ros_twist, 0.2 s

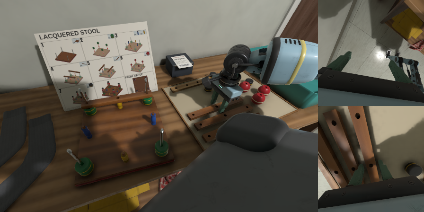R 359 -500 30, 0 0 -100, 96 -28 0, 42. L 303 547 156, 0 0 -100, 0 -100 0, 110. Base. Head -39 47. Camera 190 -50 468, 53 -43 -73, -63 -78 0

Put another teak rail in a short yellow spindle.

right_twist: {linear: {x: -0.001, y: -0.002, z: -0.027}, angular: {x: 0.00, y: 0.00, z: 0.00}}
right_gripper: {position: 0.042}
left_twist: {linear: {x: 0.000, y: 0.000, z: 0.000}, angular: {x: 0.00, y: 0.00, z: 0.00}}
left_gripper: {position: 0.110}
cmd_vel: {linear: {x: 0.000, y: 0.000}, angular: {z: 0.00}}
head: {pan: 0.00, tilt: 0.00}
